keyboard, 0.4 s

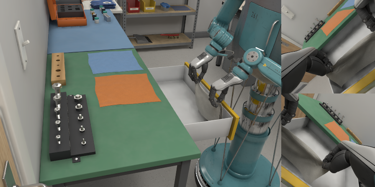R 281 599 1084, 0 100 0, -97 0 -26, 0, tips 15 36 124, 21 48 125, 4 46 125. L 335 599 902, 0 100 0, 96 0 26, 0, tips 16 -45 124, 21 -58 125, 4 -56 125. Base. Camera 1430, 2 53 85, 100 -4 0

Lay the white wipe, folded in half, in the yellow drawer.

R> f10 L> f10
